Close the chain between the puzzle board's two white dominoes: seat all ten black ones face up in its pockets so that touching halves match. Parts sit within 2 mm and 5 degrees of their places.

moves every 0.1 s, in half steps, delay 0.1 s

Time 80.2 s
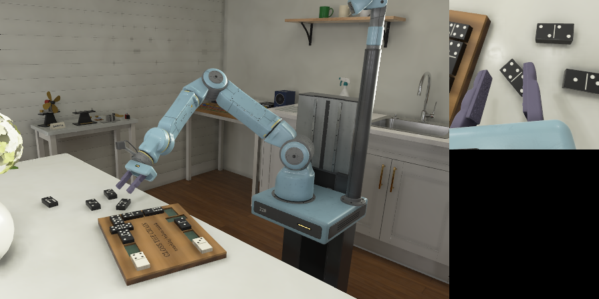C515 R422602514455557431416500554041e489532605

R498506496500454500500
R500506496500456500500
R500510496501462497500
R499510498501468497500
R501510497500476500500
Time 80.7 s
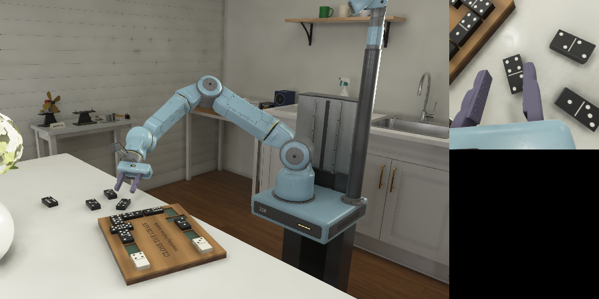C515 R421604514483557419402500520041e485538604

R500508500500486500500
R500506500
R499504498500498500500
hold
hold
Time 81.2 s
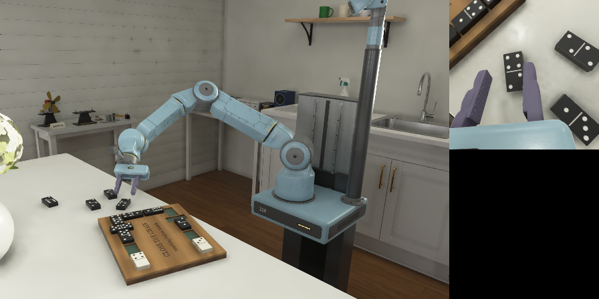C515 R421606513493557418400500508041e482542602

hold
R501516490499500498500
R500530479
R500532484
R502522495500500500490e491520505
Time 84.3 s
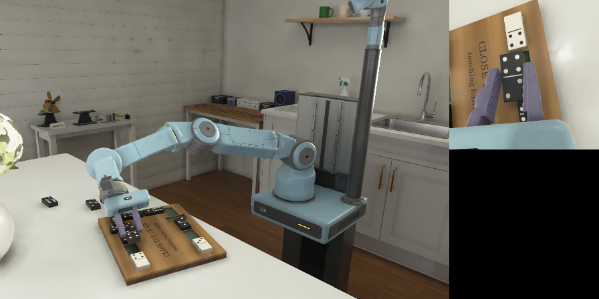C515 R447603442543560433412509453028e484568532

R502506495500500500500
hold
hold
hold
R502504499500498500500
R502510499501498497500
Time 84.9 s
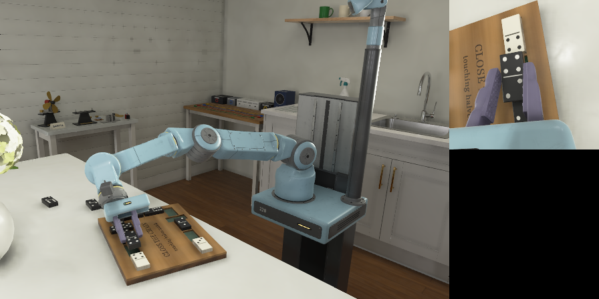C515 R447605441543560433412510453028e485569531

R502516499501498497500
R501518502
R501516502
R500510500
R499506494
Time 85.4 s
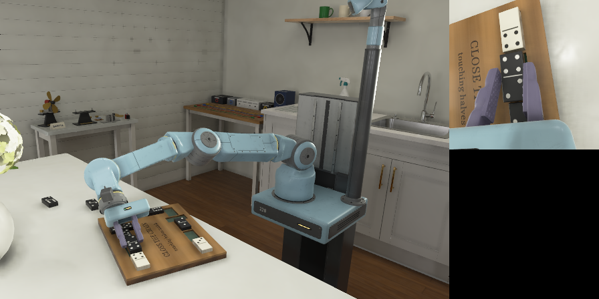C515 R447608441545560434413511451028e485572530

R497502490498500501500
R498504492492500507500
R500506500485500510497
R502504504487500509506
R502502504491500505510
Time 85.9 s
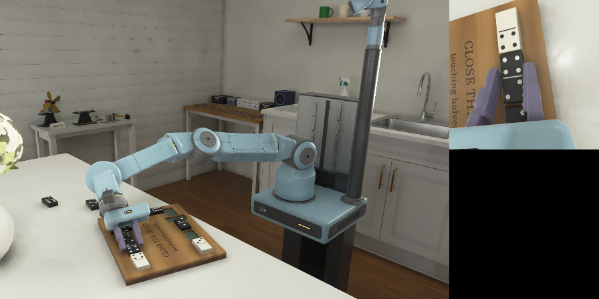C515 R447610440542557429413503451028e482570535

R499500503496500502508
hold
hold
R499500498
hold
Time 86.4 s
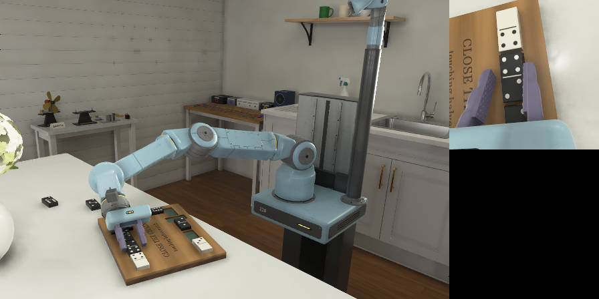C515 R447610440541556428413501451036e482569536

hold
hold
hold
R500486500
R499472503500502500505
R490468510500508500500
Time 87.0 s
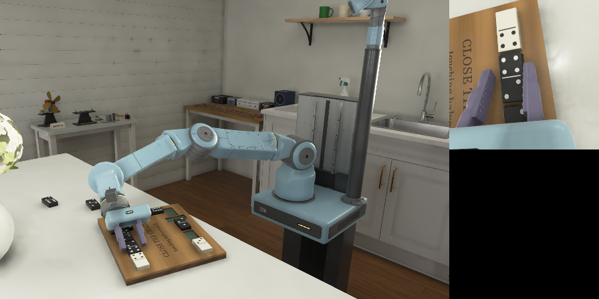C515 R447609440541556428413501451036e482569535

R476472522500516500500
R458474539500526500500
R446476552500534500500
R433480564498544501500e483450582
R423482572498550501500e490452585
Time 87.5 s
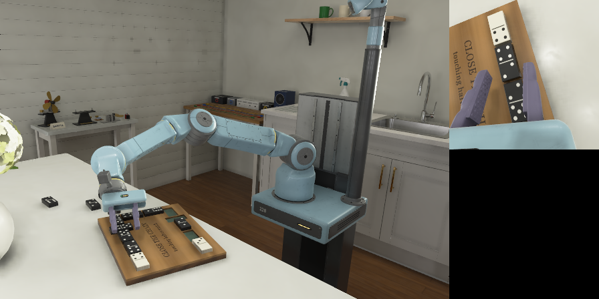C515 R437601450523556421404501472041e479555552

R417484577500554500500e498452576
R415488578500554500500
R414492581500554500500
R415496583500554500500
R419498581498554501500
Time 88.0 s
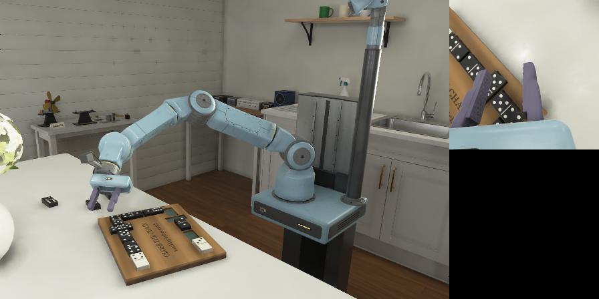C515 R416597469486556418402501518041e480546566

R417500582498554501500
R415502583501554502500
R417506582501554502500
R420508583500554500500
R419512585500554500500
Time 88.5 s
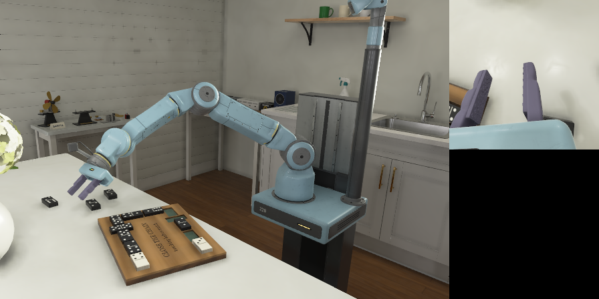C515 R394598492447556436423500563041e482539569

R425514580500552500500
R429518575500548500500
R442518561501540502500
R458520544501530502500
R473518526503518501500
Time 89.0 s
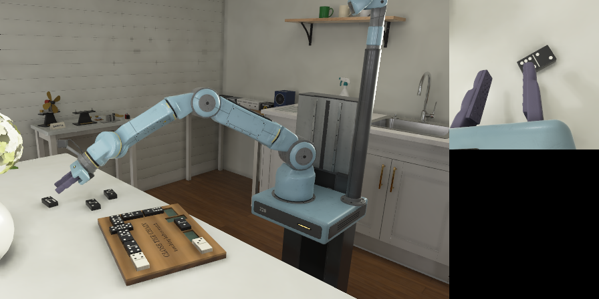C515 R374602513425556465459501591041e484541557

R484516516502512499500
R492512507500506500500
R498506501
hold
hold
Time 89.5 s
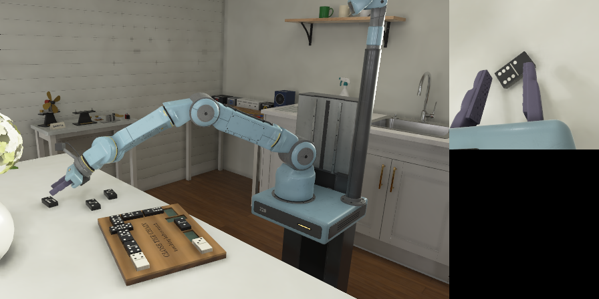C515 R370605518421555473468501595041e483546552

hold
hold
R494508485500500500460
R490514469
R495520466
R503516480
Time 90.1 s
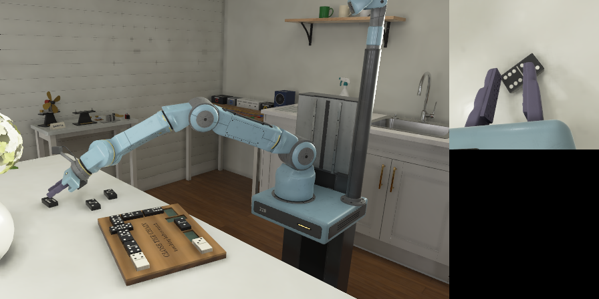C515 R369607513421555473468500595022e483549548

R502516492
R501514497
R500510500
R501508502
R505506504
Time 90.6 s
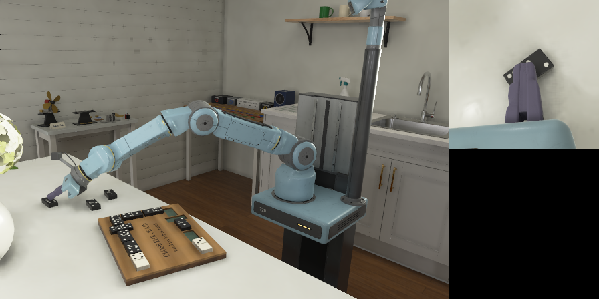C515 R369611512421555473468500595000e482552547

R514506508
R525506516
R536506524
R545506532
R551506536e510450556
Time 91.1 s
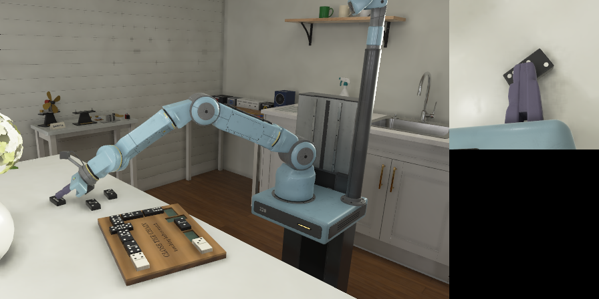C515 R376611517421555473468500595000e483543556

R555506534
R555506534
R549504532
R542504527
R530504518
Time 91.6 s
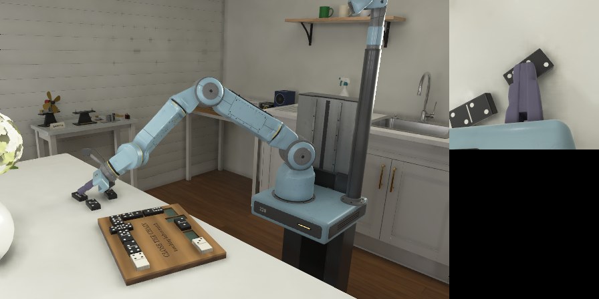C515 R389611525421555473469501595000e486533567

R518504513
R508504507
hold
hold
R503490501
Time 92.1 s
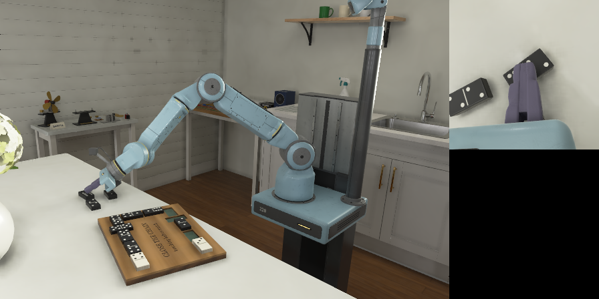C515 R392611527421555473468500595000e488531571

R503476501500500500534
R499470503500508504500
R497476504498518508500
R496478502497528511500
R497480506498536513500
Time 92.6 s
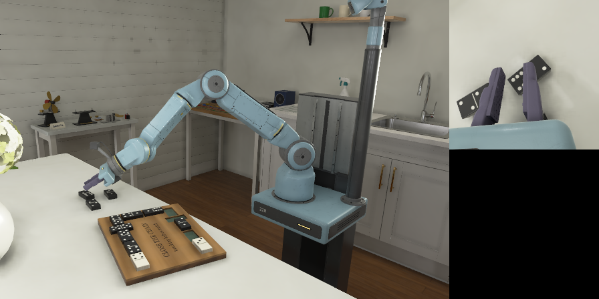C515 R392605528416551483480500598038e492527565

R498484508499542514500
R499488510500544512500
R500492509501540506500
R500496509502538504500
R500498509500536500500
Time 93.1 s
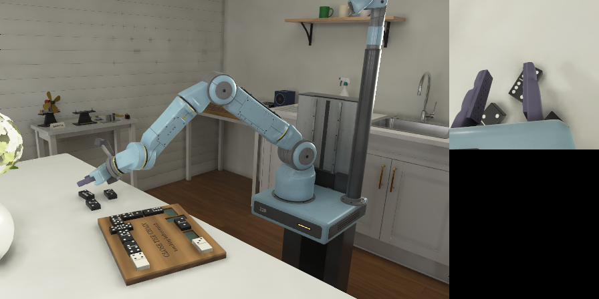C515 R391602530411543516517500598040e497529546

R501498506500534496500
R502500508498534492500
R504504507496536489500
R506508506492538486500
R506510506490538482500
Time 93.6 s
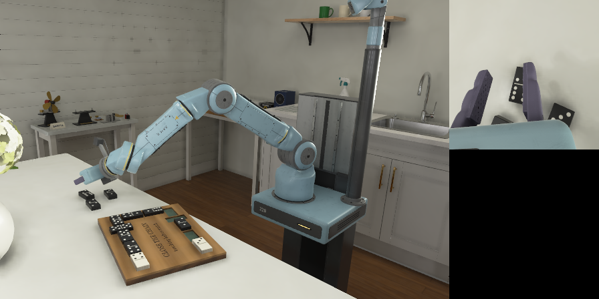C515 R392602532423550539545500589040e496533541

R504512507489534483500
R505514504489530483500
R504514503491522487500
R503514501493514492500
R501510502496508497500
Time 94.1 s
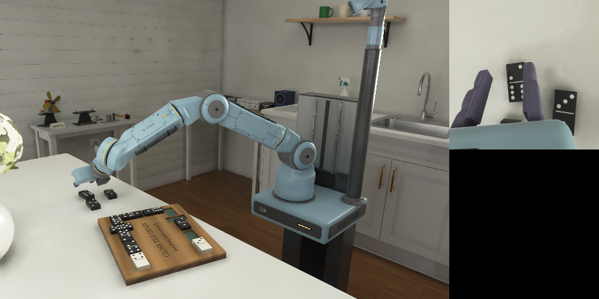C515 R393606533444564552568500573040e489542541

R500504500497504499500
R500502500
hold
hold
hold
R493516504
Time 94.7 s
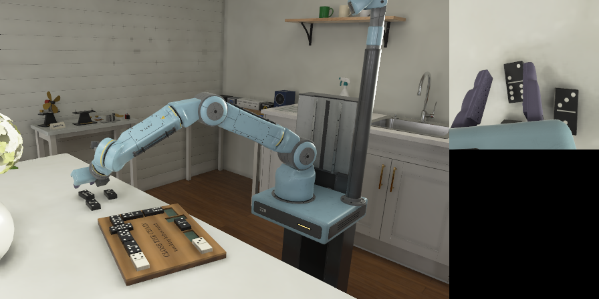C515 R393606533445565553569500572040e489543541

R488532507
R489534506
R496522502500500500491
R500512500
R499506498500500500488
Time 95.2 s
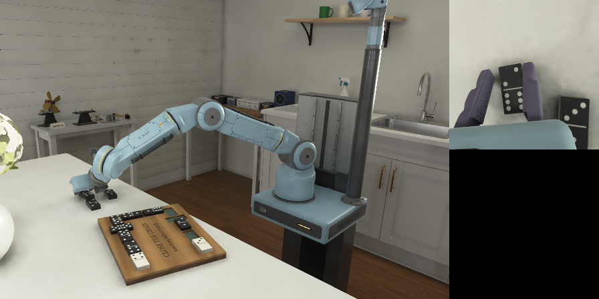C515 R391613534445565553569500572031e487548541

R498500496
R498500496
hold
R499500498500500500497
hold
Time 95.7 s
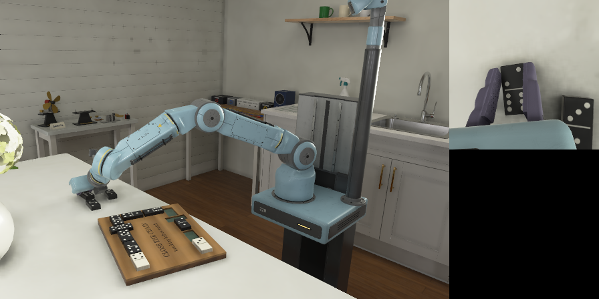C515 R391613533445565553570500572028e487548541

hold
R500484500
R500468500500498500500
R507458496500490500500
R515460490500480500500
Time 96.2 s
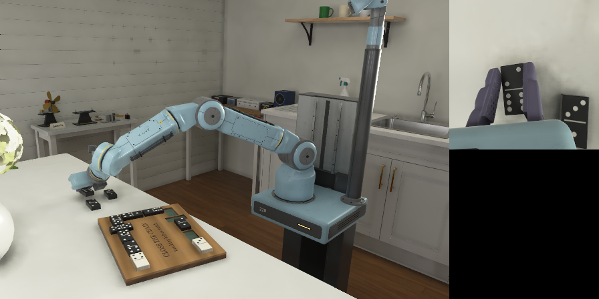C515 R391609533444565552568500573028e487547541

R523474480498468501500
R531490474498458501500
R538494470498450501500
R544490467497444499500
R545488469497446499500
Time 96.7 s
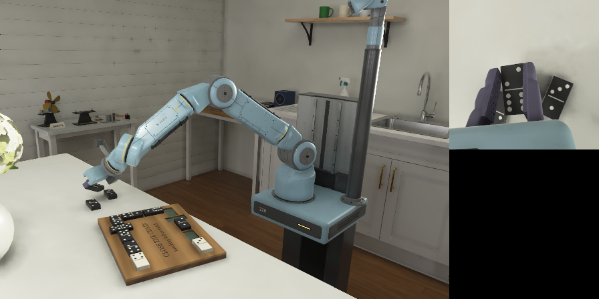C515 R399603527429565528537502593028e496530545

R541492471499450498500
R537494471499456498500e522464527
R532494476497460499500
R531494478497464499500
R531496478499462498500
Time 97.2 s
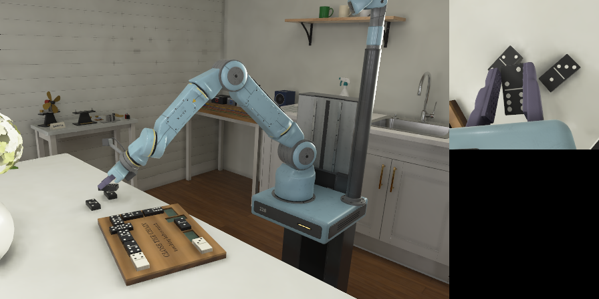C515 R410601518425566492492503600028e505516553

R535496476499458498500
R538496474499454498500
R545494469499448498500
R550494466499442498500
R555494463497438499500
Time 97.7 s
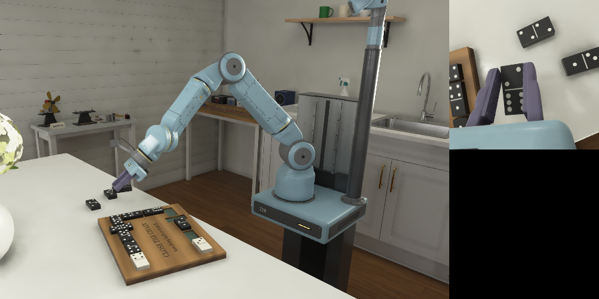C515 R420600512435567463454504589028e503513567

R558496464497434499500
R559496466499434498500
R560498465499434498500
R562500464498434496500
R560502467500434496500
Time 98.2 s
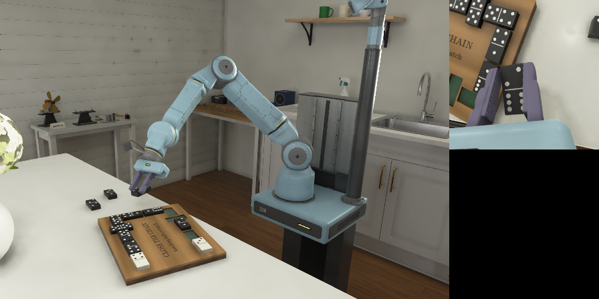C515 R437599502469567432411506546028e497518587

R560504467501434497500
R561506469501434497500
R560508472501434497500
R560510472501434497500
R554514473501442497500
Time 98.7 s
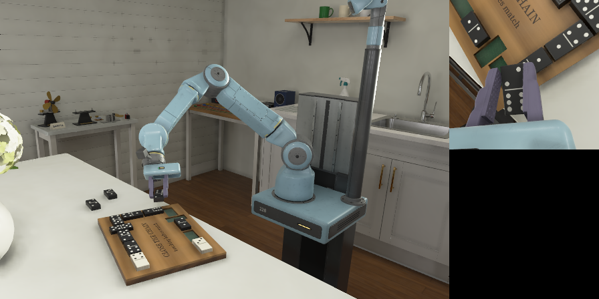C515 R454601494516568428401509486028e491526588

R543514479499452498500e473538476
R531514485499466498500e480532484
R519514492500478500500
R511510494500488500500
R504506498
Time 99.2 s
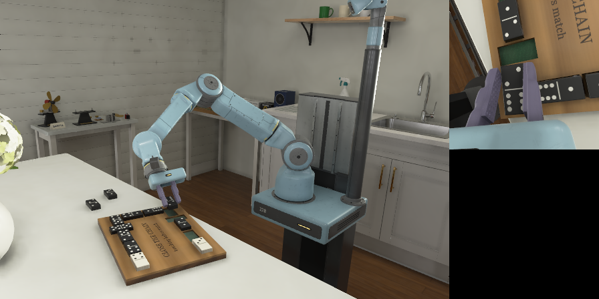C515 R464604490540568438412509453028e485534583

hold
hold
hold
R499504498501496497500
R501508497501494497500
R501516497
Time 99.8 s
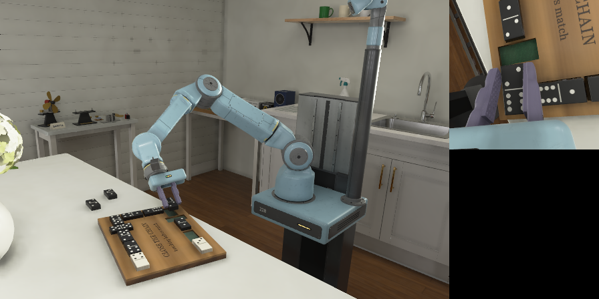C515 R464605489542567439413511451028e484536581

R501518502
R499514503
R498510501
R498506496
R497502490498500501500
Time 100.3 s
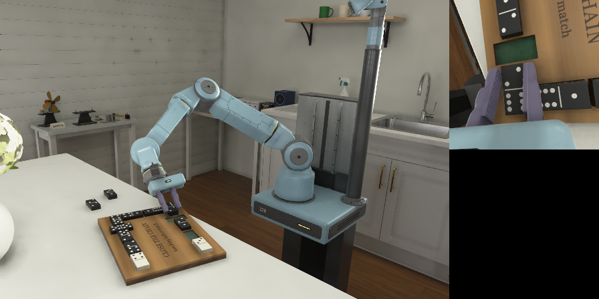C515 R464609489543567440414511450028e483538581

R499502494491500505500
R501504497485500510500
R500504500487500509500
R501500502491500505510
R500500500496500502508
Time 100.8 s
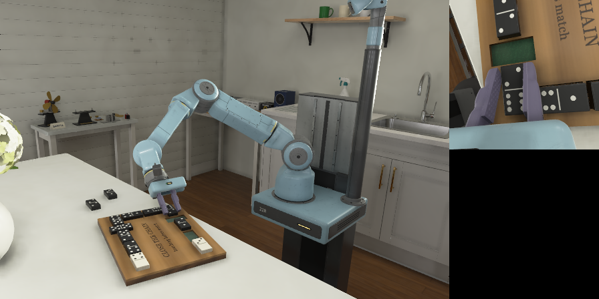C515 R464610489539564434413502450028e481540585

hold
hold
hold
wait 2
R500484500
R496470502500502500533
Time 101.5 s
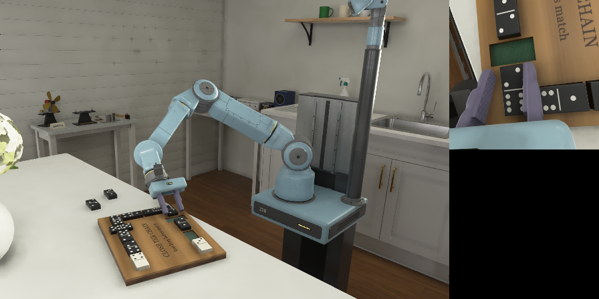C515 R464610489539564434413501450036e481540585

R483466507500510500500
R467472511497522499500e510484522
R447476520497534499500e511486533
R430478527497546499500e514482534
R417482532497554499500e515480533
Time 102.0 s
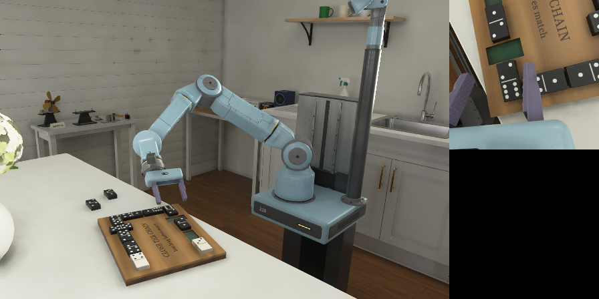C515 R457602491528563428407501464069e484535589

R406488537497560499500
R404492541496562502500
R404496541496562502500
R404500541496562502500
R404504541496562502500
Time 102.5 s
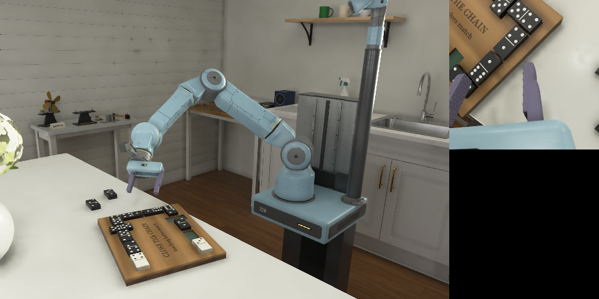C515 R432599501486561422402501518069e488530595

R405508543496562502500
R406512545496562502500
R416518539497556504500
R431520533499546503500
R452520524499532503500
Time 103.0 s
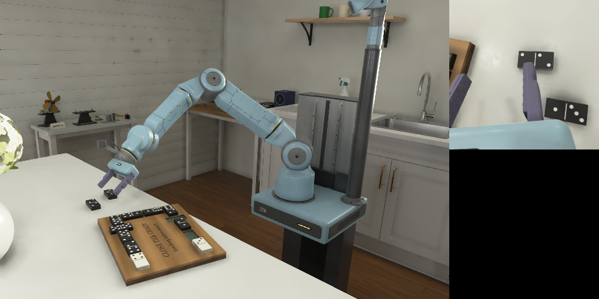C515 R405602514443558442429501571069e487530589

R469518515499520503500
R483516507500512500500
R494510501
hold
hold
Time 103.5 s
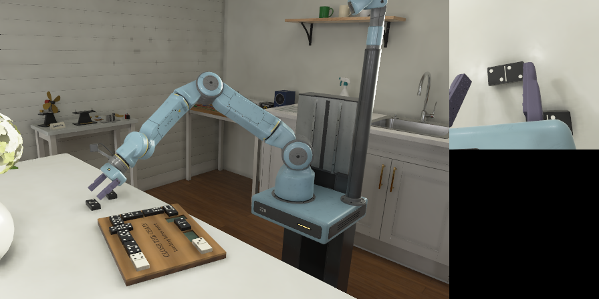C515 R399606517435558451440501580069e486532587

hold
R492516493
R486532487
R489536488
R497522495501500502490
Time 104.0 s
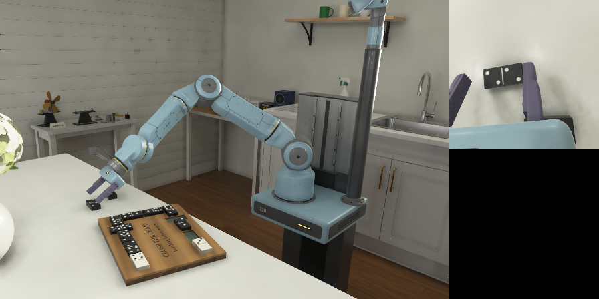C515 R398610516435558451440501580069e484536586

R500512500
R502506499500500500486
hold
R503500496500500500497
hold
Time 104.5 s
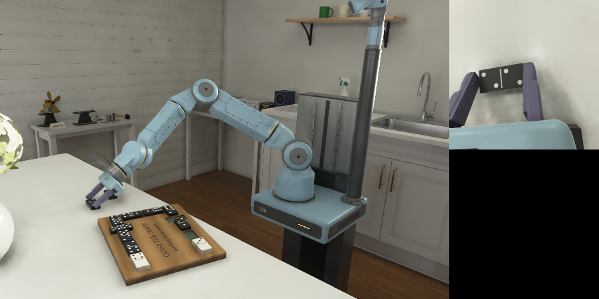C515 R397613515435558451440500580056e482539586

hold
hold
R500486500
R502470499500498500500
R514458492499492498500
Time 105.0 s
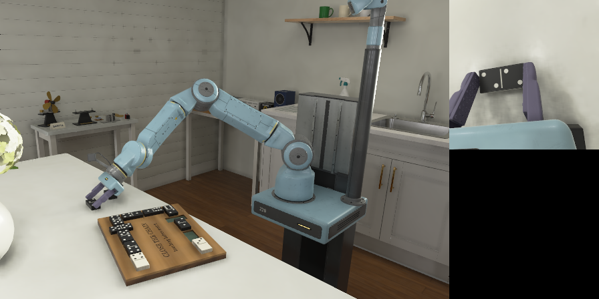C515 R398612515435558451440500580055e482538586

R528460485499484498500
R549470473501470497500
R570480462503456496500
R588482452503446496500
R598484449503440496500e505496522
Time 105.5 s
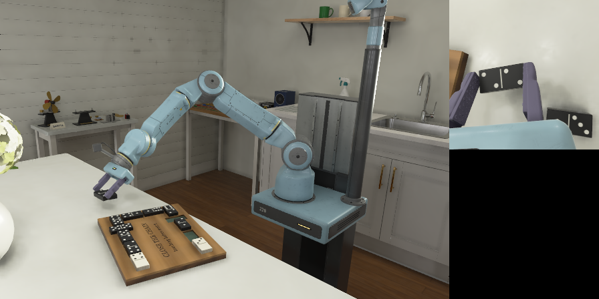C515 R408603509448559438424501565055e487531588

R601486447503438496500e500500513
R603490446504438495500e498502501
R605494445504438495500e496506489
R604500448504436495500e493510479
R603504451504436495500
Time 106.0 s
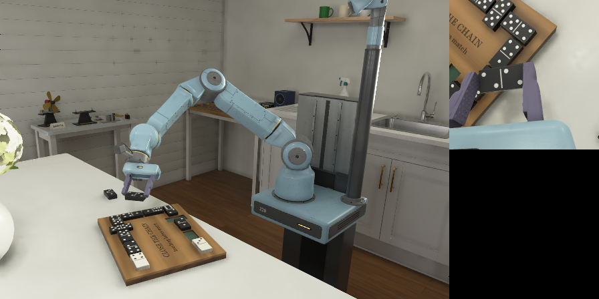C515 R435599494490562422401502514055e488530589

R601508452505438497500
R591512457504444498500
R575516466504454498500
R553518476502466499500
R534518484503478501500
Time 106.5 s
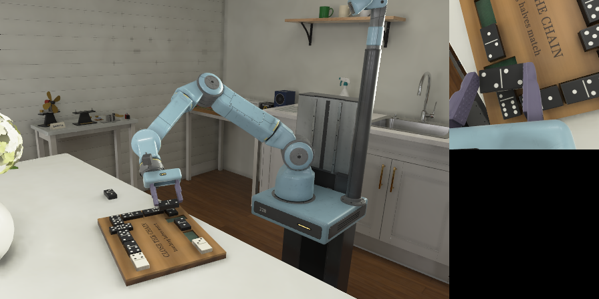C515 R460602483532565431407505462055e485534580

R517514493502488499500
R508508498
R502504499
hold
hold
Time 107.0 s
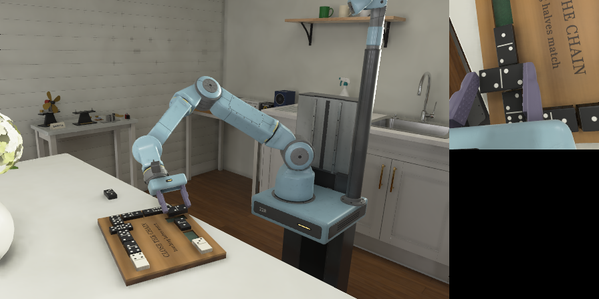C515 R465605480539566435412505452055e484536576

hold
R499502498498500501500
R497508499
R498514501
R501516502
R501514502
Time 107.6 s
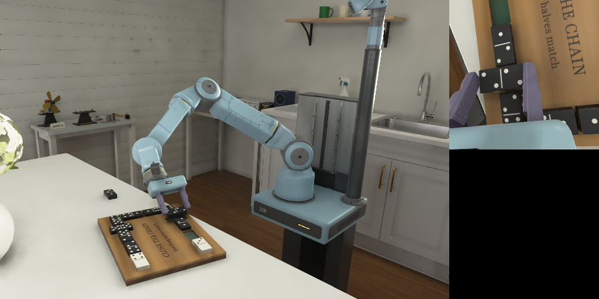C515 R464606480539565435412505453055e483537577

R499510498
R497506495
R497504490498498501500e492514498
R497502495490498499500
R497504499481500499500
